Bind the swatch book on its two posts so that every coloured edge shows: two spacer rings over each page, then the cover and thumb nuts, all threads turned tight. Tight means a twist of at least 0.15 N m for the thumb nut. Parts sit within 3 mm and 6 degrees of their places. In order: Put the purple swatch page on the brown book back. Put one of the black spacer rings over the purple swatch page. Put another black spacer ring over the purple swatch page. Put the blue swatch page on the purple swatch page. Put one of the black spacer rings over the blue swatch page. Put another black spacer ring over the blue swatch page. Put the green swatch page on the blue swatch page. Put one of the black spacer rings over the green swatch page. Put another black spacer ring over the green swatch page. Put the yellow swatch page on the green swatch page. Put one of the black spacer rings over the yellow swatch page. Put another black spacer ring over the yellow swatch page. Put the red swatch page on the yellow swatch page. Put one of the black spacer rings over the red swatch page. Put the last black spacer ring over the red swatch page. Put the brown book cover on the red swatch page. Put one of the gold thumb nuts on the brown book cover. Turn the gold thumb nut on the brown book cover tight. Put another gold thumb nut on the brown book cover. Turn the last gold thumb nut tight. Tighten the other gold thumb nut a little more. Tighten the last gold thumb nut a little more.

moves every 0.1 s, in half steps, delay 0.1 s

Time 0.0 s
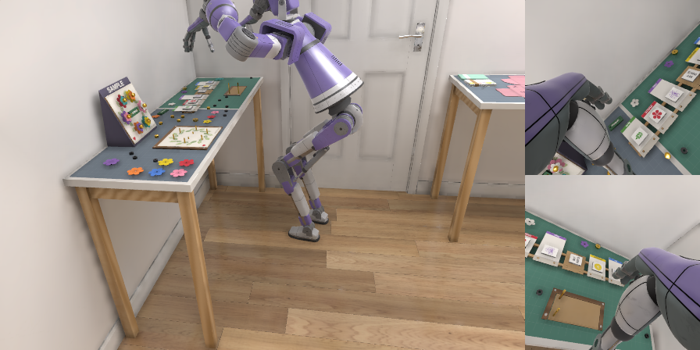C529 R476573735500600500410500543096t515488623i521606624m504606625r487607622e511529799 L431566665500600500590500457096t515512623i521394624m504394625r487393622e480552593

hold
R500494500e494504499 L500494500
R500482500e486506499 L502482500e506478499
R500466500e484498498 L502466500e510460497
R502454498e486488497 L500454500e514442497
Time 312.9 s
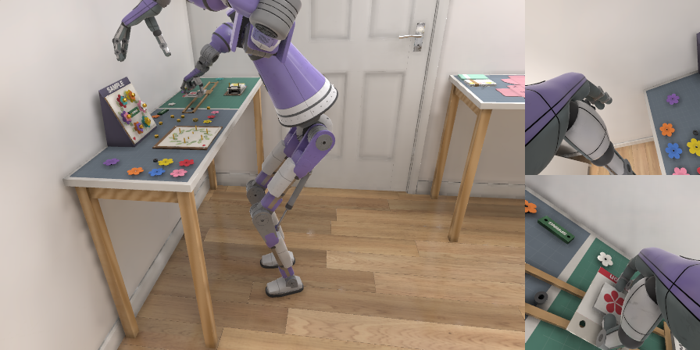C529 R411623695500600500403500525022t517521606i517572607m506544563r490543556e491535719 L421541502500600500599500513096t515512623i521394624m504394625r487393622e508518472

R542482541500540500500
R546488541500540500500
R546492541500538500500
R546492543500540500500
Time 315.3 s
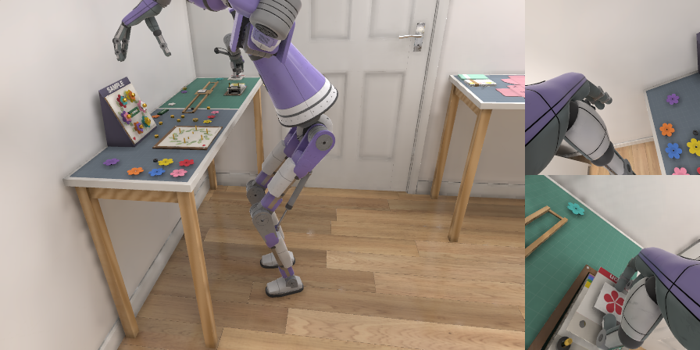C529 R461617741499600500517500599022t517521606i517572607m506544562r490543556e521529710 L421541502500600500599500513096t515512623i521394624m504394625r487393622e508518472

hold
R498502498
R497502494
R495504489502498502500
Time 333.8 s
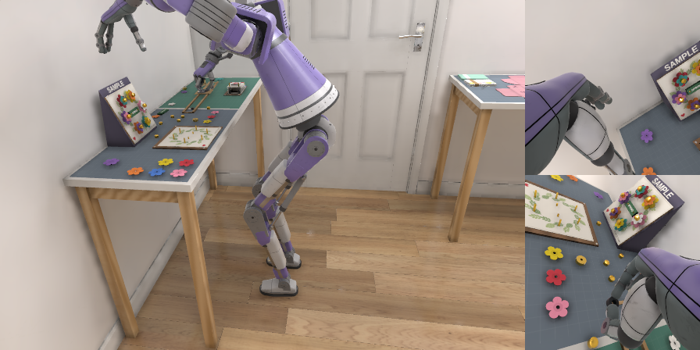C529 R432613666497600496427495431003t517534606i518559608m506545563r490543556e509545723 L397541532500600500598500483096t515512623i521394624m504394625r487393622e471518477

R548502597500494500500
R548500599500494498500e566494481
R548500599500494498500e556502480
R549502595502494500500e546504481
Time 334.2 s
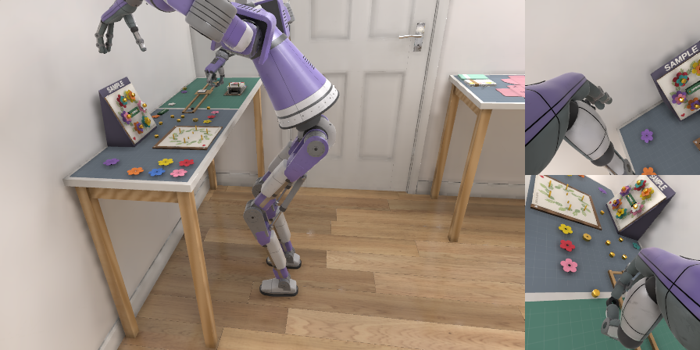C529 R442613686497600496430495429003t517534606i518559608m506545563r490543556e526542719 L397541532500600500598500483096t515512623i521394624m504394625r487393622e471518477

R550502598502494500500e536500484
R548500597500494500500e529502487
R546502597500494498500e517508492
R547508595502494498500
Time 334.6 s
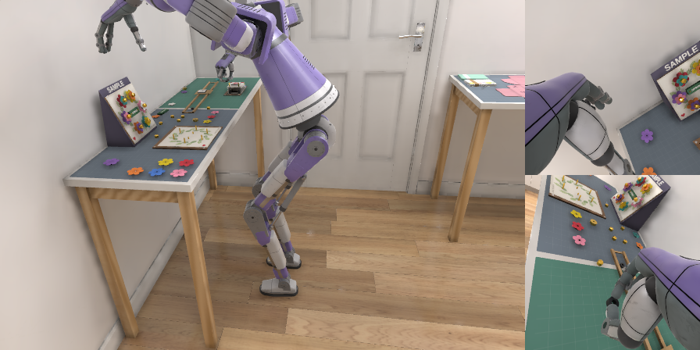C529 R452613707496600496433494426003t517534606i518559608m506545563r490543556e535542716 L397541532500600500598500483096t515512623i521394624m504394625r487393622e471518477

R545512591502494498500
R535516572
R525522551
R511516525
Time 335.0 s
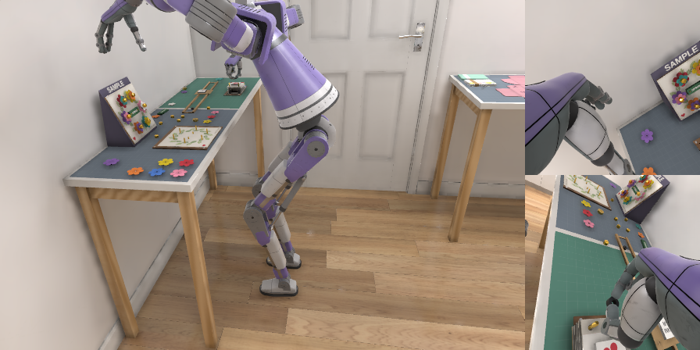C529 R461616725497600496436495424003t517534606i518559608m506545563r490543556e535544716 L397541532500600500598500483096t515512623i521394624m504394625r487393622e471518477

hold
R500502500
hold
hold
R502502498
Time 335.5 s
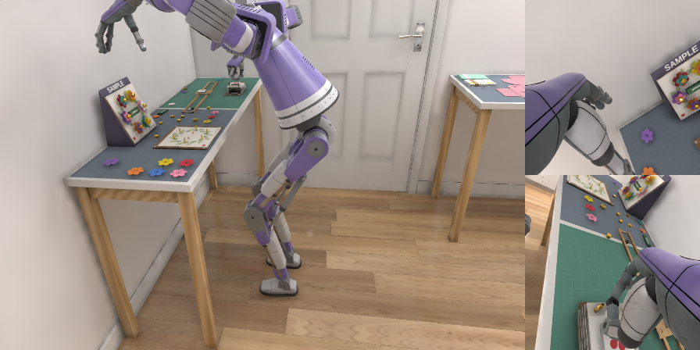C529 R463618728497600496436495424003t517534606i518559608m506545563r490543556e534544716 L397541532500600500598500483096t515512623i521394624m504394625r487393622e471518477

R506506497500500502500
R508508497
R508508497
R506508497
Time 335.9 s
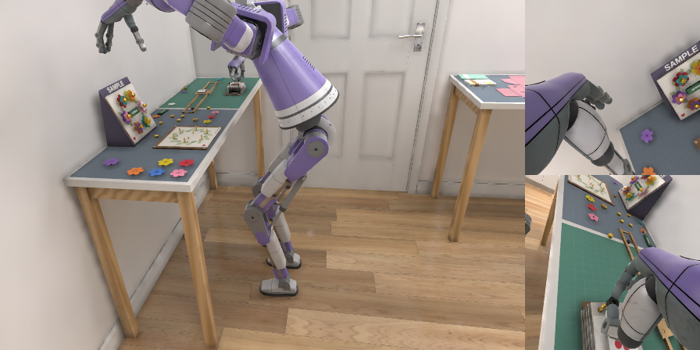C529 R464619728496600496436495424003t517534606i518559608m506545563r490543556e535544716 L397541532500600500598500483096t515512623i521394624m504394625r487393622e471518477

hold
R498506498
hold
R496504500
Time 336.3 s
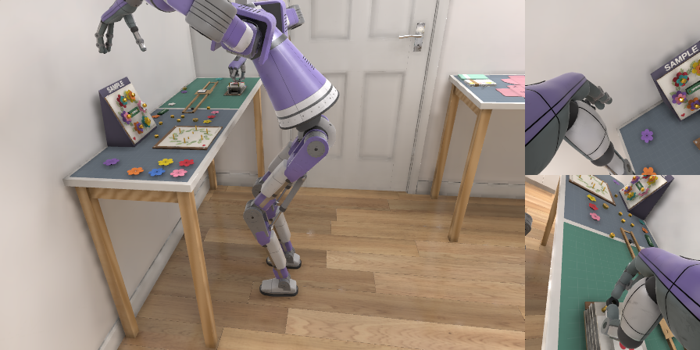C529 R464620727496600496436495424003t517534606i518559608m506545563r490543556e535544716 L397541532500600500598500483096t515512623i521394624m504394625r487393622e471518477

R496504500
R496506500
R498506500
R500506500
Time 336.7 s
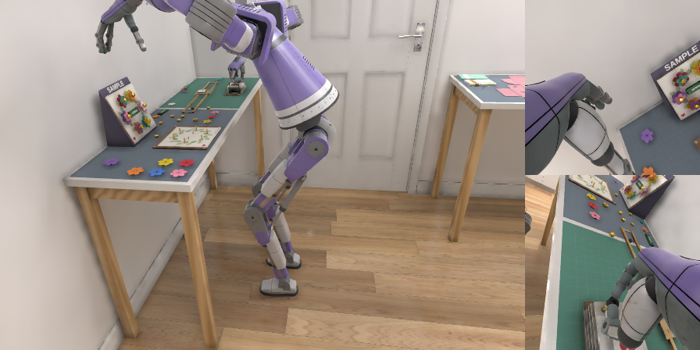C529 R464621727496600496436495424003t517534606i518559608m506545563r490543556e535544716 L397541532500600500598500483096t515512623i521394624m504394625r487393622e471518477

R502510500
R502512500
R500512500
R500510500
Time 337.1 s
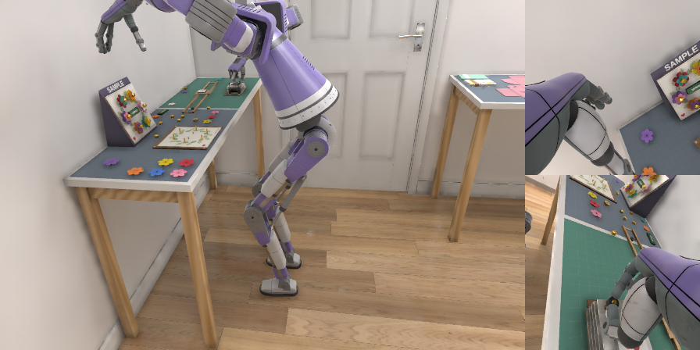C529 R464623727496600496436495424003t517534606i518559608m506545563r490543556e534544716 L397541532500600500598500483096t515512623i521394624m504394625r487393622e471518477

R500512500
R500512500
R500512500
R500510500502500500500
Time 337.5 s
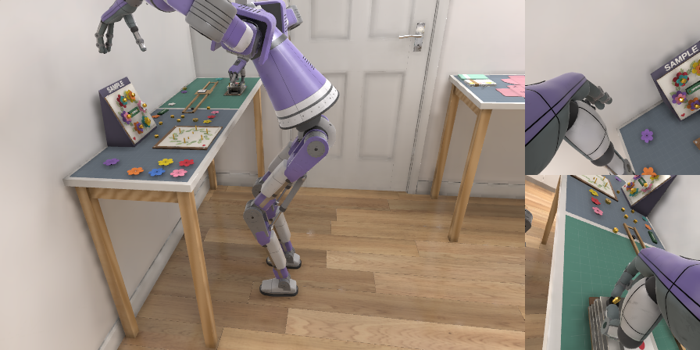C529 R464626727496600496436495423003t517534606i518559608m506545563r490543556e533545717 L397541532500600500598500483096t515512623i521394624m504394625r487393622e471518477

hold
R502498500500500500500
hold
R500500500
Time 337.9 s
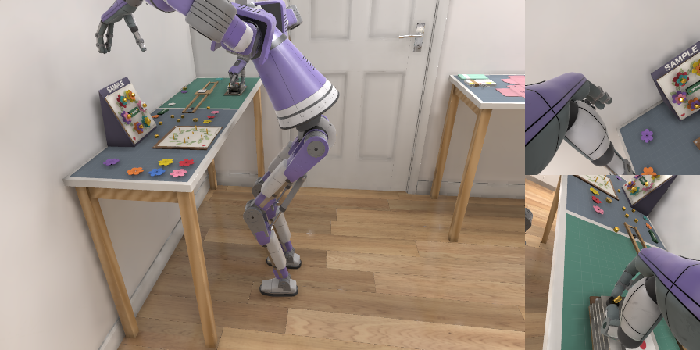C529 R464626727496600497436495423003t517533606i518559608m506545563r490543556e533545717 L397541532500600500598500483096t515512623i521394624m504394625r487393622e471518477

hold
hold
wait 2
Rt500502499i501495497
Rt500501500i500499500
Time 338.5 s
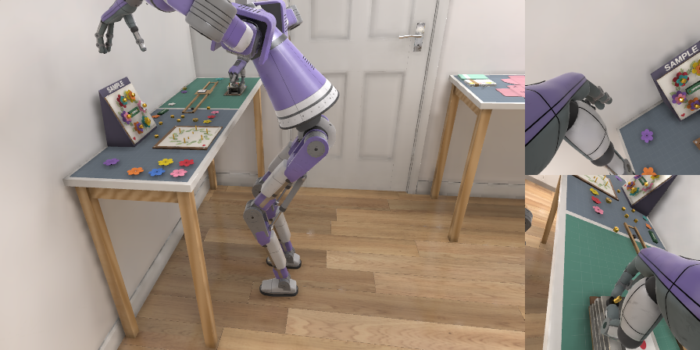C529 R464626727496600496436495423003t517533606i518559608m506545563r490543556e533545717 L397541532500600500598500483096t515512623i521394624m504394625r487393622e471518477

Rt500499500i500501500
Rt500498500i500502500
Rt500497500i500502500
Rt500497500i500503500
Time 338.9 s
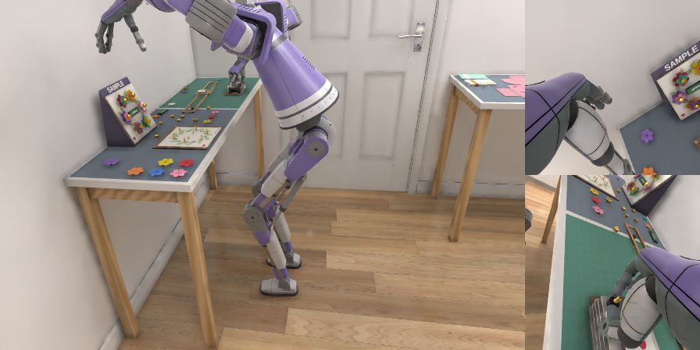C529 R464626727496600496436495423005t517532606i518561608m506545563r490543556e533545717 L397541532500600500598500483096t515512623i521394624m504394625r487393622e471518477

Rt500495501i499505500m500499503r500499503
Rt500495500m500499507r500499505
Rm500498507r500499505
Rt500497501i500501500m500500506r500499505
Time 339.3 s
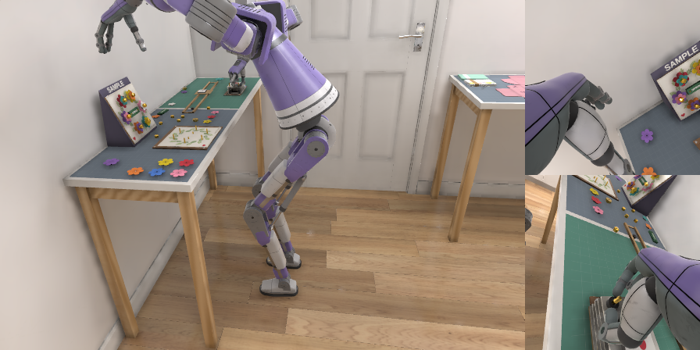C529 R464626727496600497436495423012t517528606i517565608m506544566r490542559e533545717 L397541532500600500598500483096t515512623i521394624m504394625r487393622e471518477

Rt500498501m500500505r500499504
Rm500501504r500499504
R500490500
R500466502
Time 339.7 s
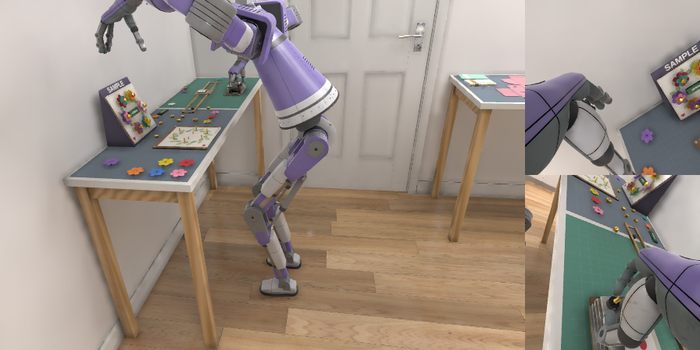C529 R464626727496600497436495423014t517525606i517566608m506543573r490541564e533545717 L397541532500600500598500483096t515512623i521394624m504394625r487393622e471518477

R493446493500496500500t500502500
R475442473500488500500
R454454455500482500500
R440476442500482500500
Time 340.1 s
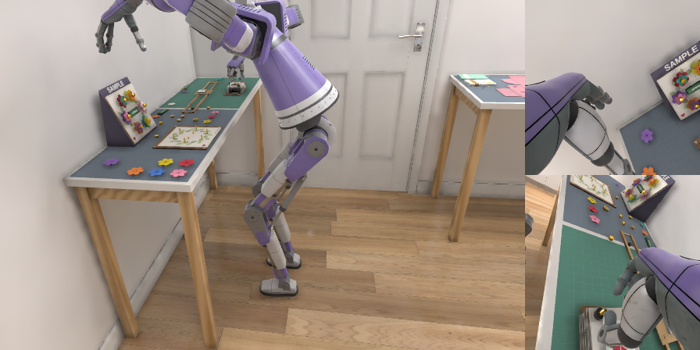C529 R462617725496600497439495421014t517526607i517566608m506544574r490541566e535543716 L397541532500600500598500483096t515512623i521394624m504394625r487393622e471518477

R434494437498482500500
R432504435498480500500
R430508435500480500500
R431510431500480500500
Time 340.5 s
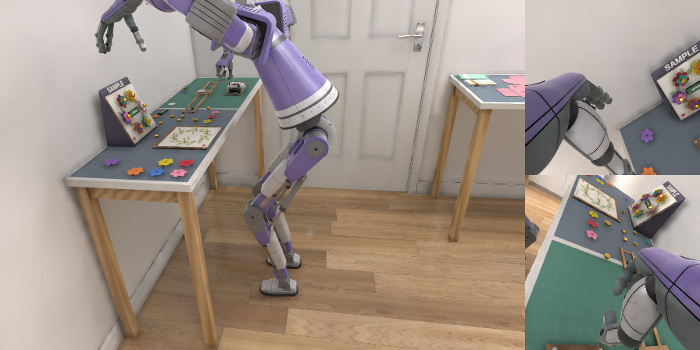C529 R449614712497600496450495414013t517527607i517566608m506544574r490541566e525543720 L397541532500600500598500483096t515512623i521394624m504394625r487393622e471518477

R433510433500480500500
R434510435500480500500
R432510435500480500500
R432510435500482500500
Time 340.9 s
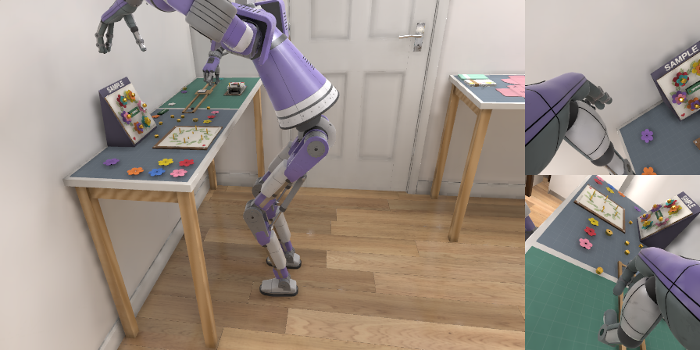C529 R434616698498600496464496407013t517527607i517566608m506544574r490541566e509545723 L397541532500600500598500483096t515512623i521394624m504394625r487393622e471518477

R432510435500482500500
R432512435500482502500e406506492
R434520437500480502500
R438532439500480500500
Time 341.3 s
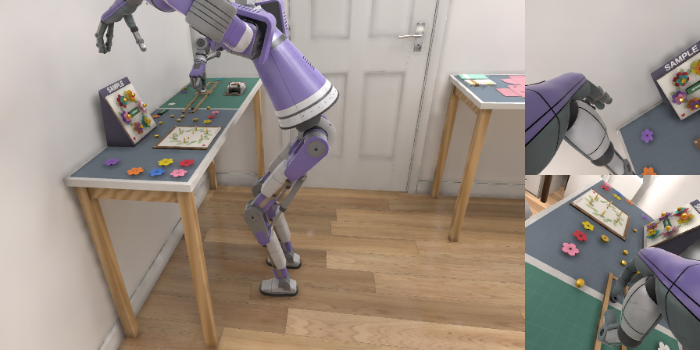C529 R420619684499600496477496403013t517527607i517566608m506544574r490541566e490547723 L397541532500600500598500483096t515512623i521394624m504394625r487393622e471518477

R449546449500482500500
R465552466500488500500
R484546482
R495526493
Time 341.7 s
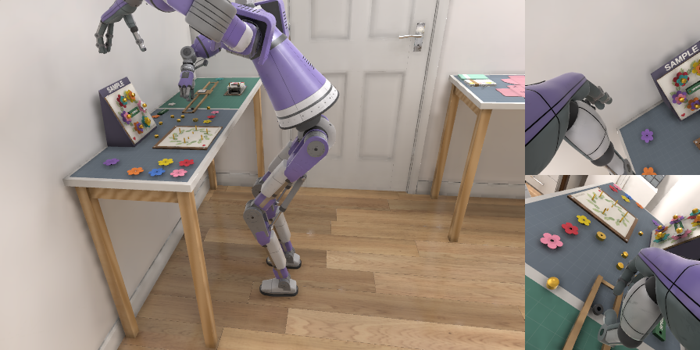C529 R409627674500600496489496401013t517527607i517566608m506544574r490541566e473551718 L397541532500600500598500483096t515512623i521394624m504394625r487393622e471518477

R498508500500500502500
hold
hold
R508510499500490500500
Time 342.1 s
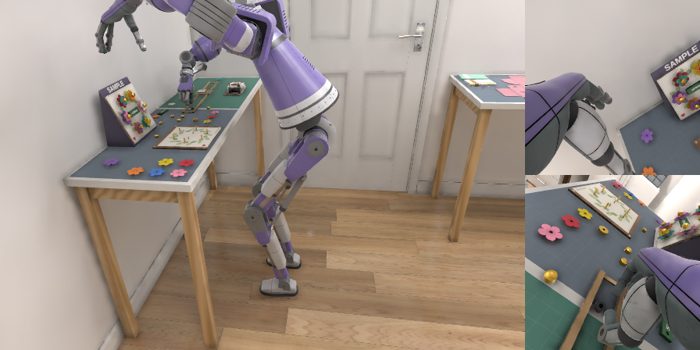C529 R408631673500600495490495401013t517527607i517566608m506544574r490541566e471553717 L397541532500600500598500483096t515512623i521394624m504394625r487393622e471518477

R514524499500482500500
R510530499500486500500e485510492
R504528500e488506495
R500516500
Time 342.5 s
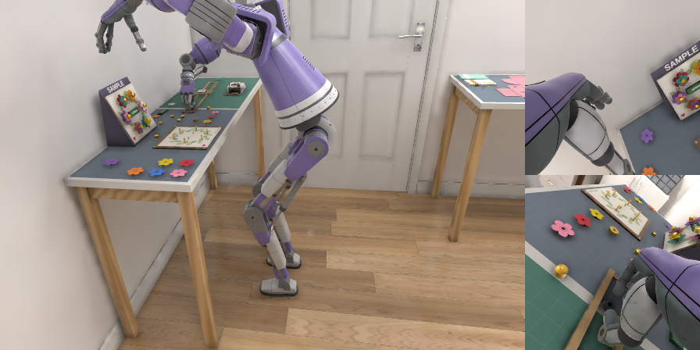C529 R410634673500600495497495400013t517527607i517566608m506544574r490541566e470555716 L397541532500600500598500483096t515512623i521394624m504394625r487393622e471518477

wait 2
Rt500501500
Rt500502500i500497500
Rt500504500i500495500
Rt500504500i501495500
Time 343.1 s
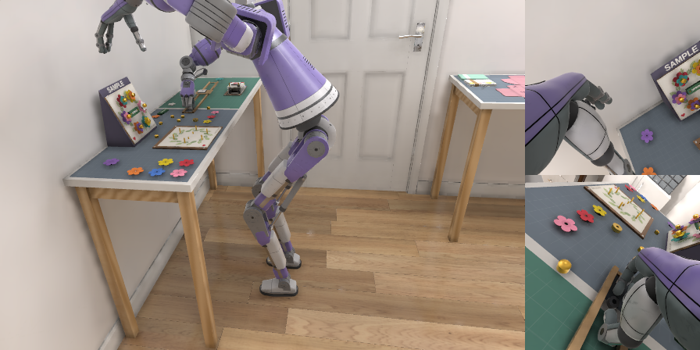C529 R410637673500600495498495400012t517528606i517566608m506544574r490541566e469555716 L397541532500600500598500483096t515512623i521394624m504394625r487393622e471518477

Rt500504500i501495500
Ri501495500
Rt500502500i500495500
Rt500498500i500499499
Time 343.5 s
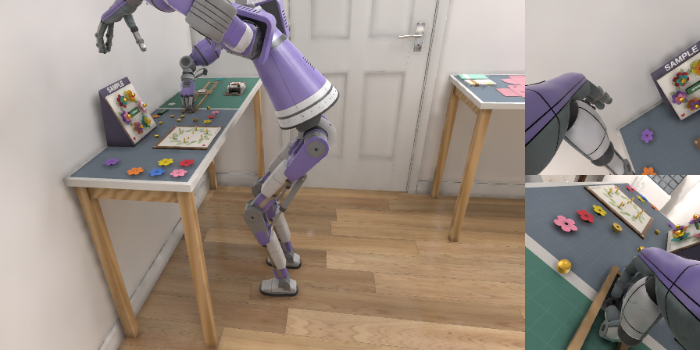C529 R410637673500600495498495400005t517532606i518560608m506544574r490541566e469555716 L397541532500600500598500483096t515512623i521394624m504394625r487393622e471518477

Rt500501499i500498498m500500499r500500499
Rt501504498i501496497m500500497r500500497
Rt501505498i501495498
Rt501505498i501494498m500500497r500500497
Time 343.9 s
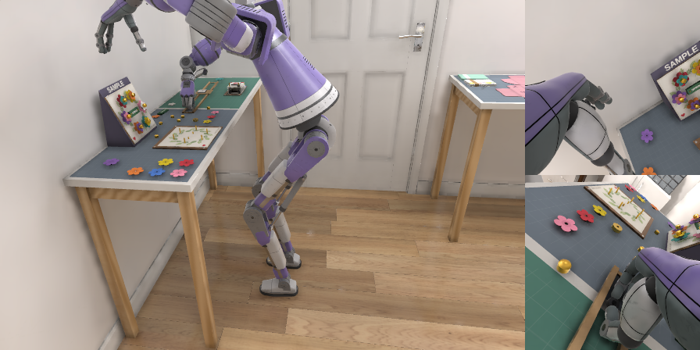C529 R410637673500600495498495400004t518532606i518558607m506544573r490541565e469555716 L397541532500600500598500483096t515512623i521394624m504394625r487393622e471518477

Rt500505498i501493497m500500497r500500497
Rm500500497
Rm500500497r500500497
hold
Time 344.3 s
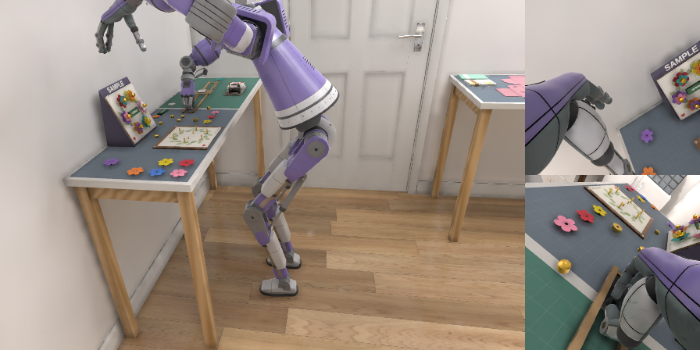C529 R410637673500600495498495400003t518533606i518559608m506544569r490541561e469555716 L397541532500600500598500483096t515512623i521394624m504394625r487393622e471518477

Rm500500497r500501497
hold
Rm500500497r500501498
R500498500
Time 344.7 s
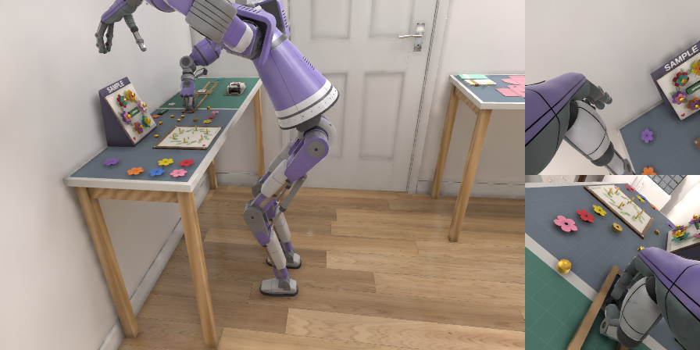C529 R410637673500600495498495400003t518533606i518559608m507544566r490542557e469555716 L397541532500600500598500483096t515512623i521394624m504394625r487393622e471518477

R500494500
R500490500m500501499r500501499
R500486500
R500480500
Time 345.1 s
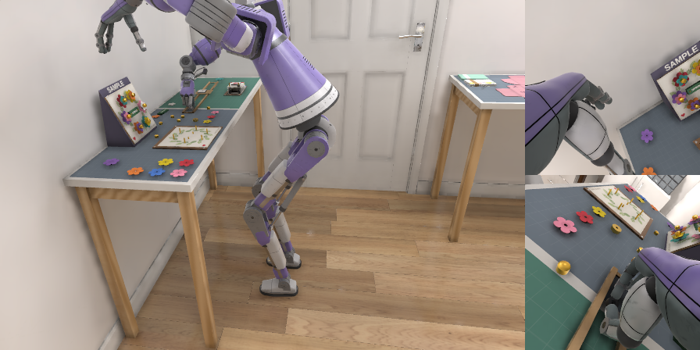C529 R410636673500600495498495400003t518533606i518559608m507544564r490542556e469555716 L397541532500600500598500483096t515512623i521394624m504394625r487393622e471518477

R500474500500504500500
R502466504500516500500
R503458510500530500500
R504458519500540500500
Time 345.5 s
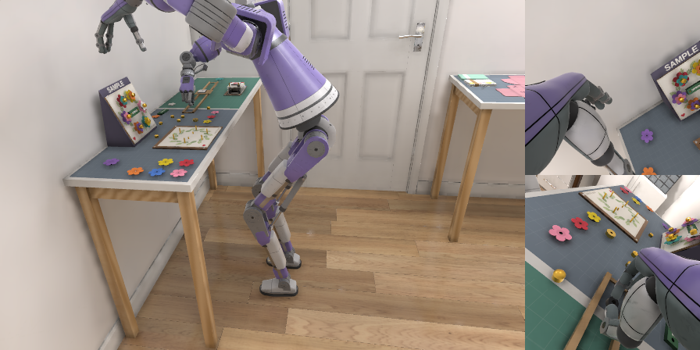C529 R411630673500600495494495400003t518533606i518559608m507545563r490543556e472553718 L397541532500600500598500483096t515512623i521394624m504394625r487393622e471518477

R505462527498540500500
R507470533498540500500
R506474539500540500500
R510482543500540500500
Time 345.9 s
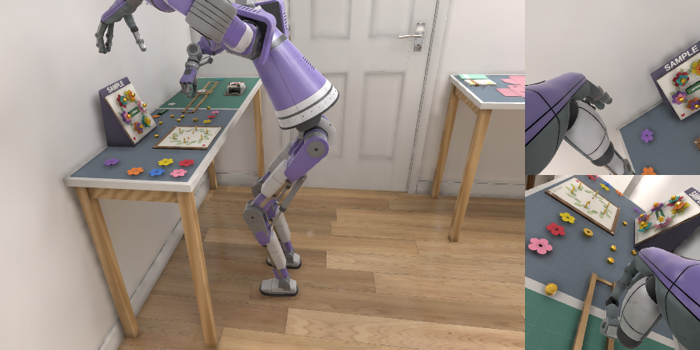C529 R411623677499600495469495405003t518533606i518559608m507545563r490543556e483549722 L397541532500600500598500483096t515512623i521394624m504394625r487393622e471518477

R509486545500540500500
R509490545500540500500
R509492545500538500500
R509494545500538500500
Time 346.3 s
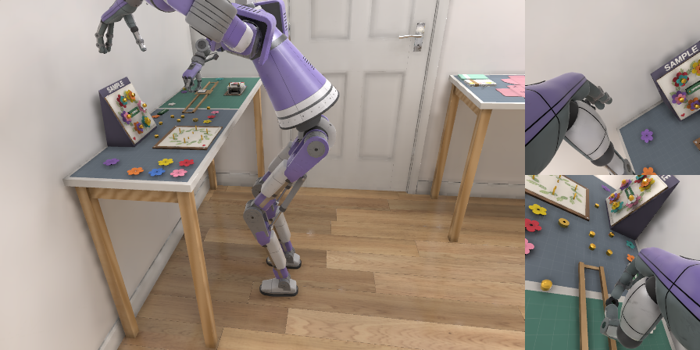C529 R413619687497600496440495420003t518533606i518559608m507545563r490543556e494547723 L397541532500600500598500483096t515512623i521394624m504394625r487393622e471518477

R509496545500540500500
R511496545500540500500
R515496546500540500500
R518496544500540500500
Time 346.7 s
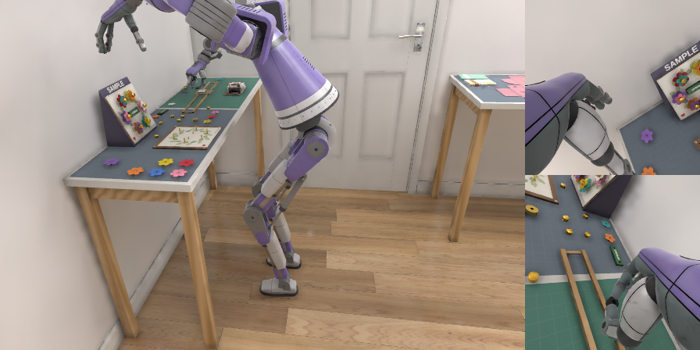C529 R415618697496600497420495441003t518533606i518559608m507545563r490543556e503546724 L397541532500600500598500483096t515512623i521394624m504394625r487393622e471518477

R520496542500540500500
R522496540502540500500
R524496539502540500500
R528496537500540500500e545500491 Le500498500
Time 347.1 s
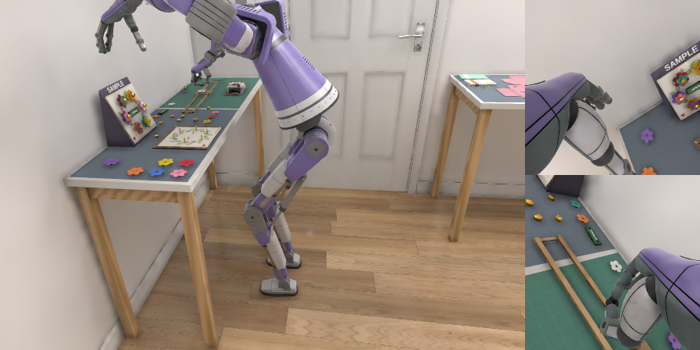C529 R419617706495600498406495466003t518533606i518559608m507545563r490543556e512545723 L397541532500600500598500483096t515512623i521394624m504394625r487393622e471518477

R529496535500540500500t499505497
R531496533500540500500
R535498532500540500500
R537496532500540500500
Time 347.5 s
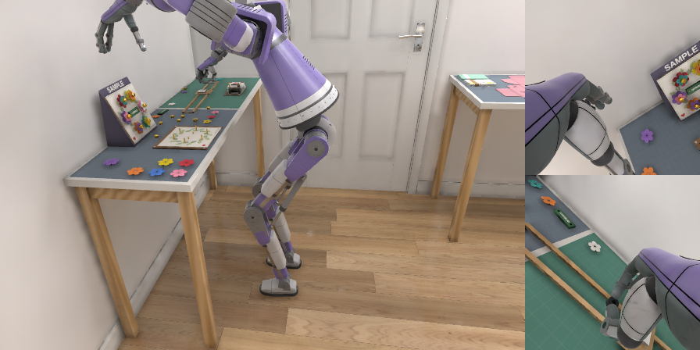C529 R424616713495600500400495491003t518533606i518559608m507545563r490543556e521545721 L397541532500600500598500483096t515512623i521394624m504394625r487393622e471518477

R539496528500540500500
R540496524500540500500
R540496524500540500500e540510484
R540496522500540500500e540516482
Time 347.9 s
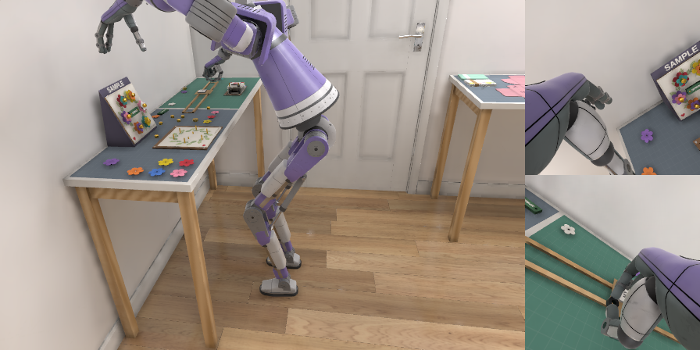C529 R434616720495600501403495524003t517533606i518559608m507545563r490543556e530544718 L397541532500600500598500483096t515512623i521394624m504394625r487393622e471518477

R542496522500540500500
R544498521500540500500
R542500522500540500500
R540502522500540498500
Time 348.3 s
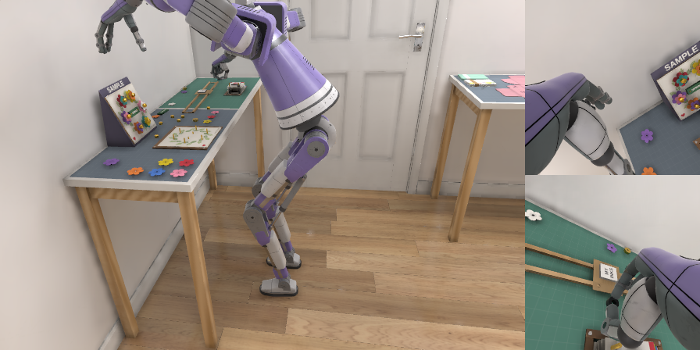C529 R442615725495600503414494551003t517533606i518559608m507545563r490543556e538547714 L397541532500600500598500483096t515512623i521394624m504394625r487393622e471518477

R540504520498538498500
R540512518500528500500
R536518518500518500500
R523514512
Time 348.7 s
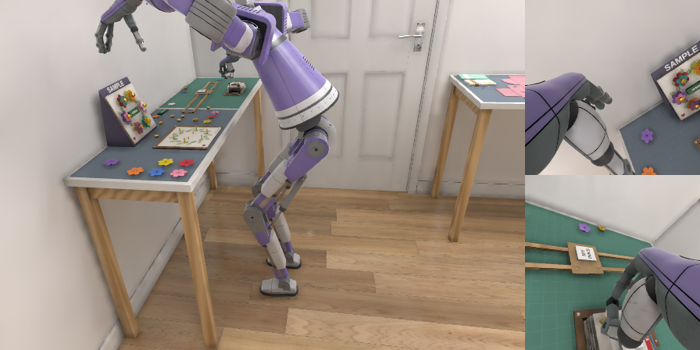C529 R451616729496600504430495571003t517533606i518559608m507545563r490543556e543548711 L397541532500600500598500483096t515512623i521394624m504394625r487393622e471518477

hold
hold
hold
R498502498
R497506494500502498500e496510504
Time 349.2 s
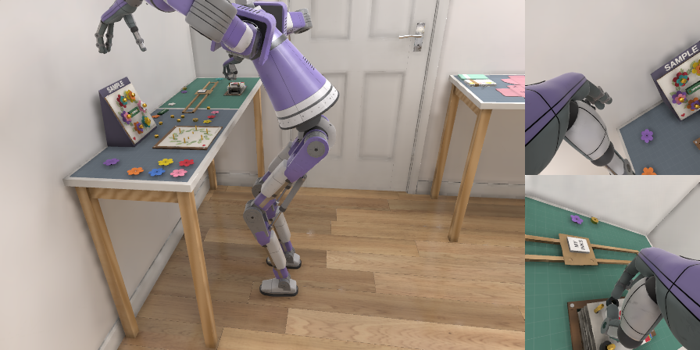C529 R454618731497600504432495574003t517533606i518559608m507545563r490543556e544548710 L397541532500600500598500483096t515512623i521394624m504394625r487393622e471518477

R495508491502502498500
R495508491502500498500
R497508494
R498506498
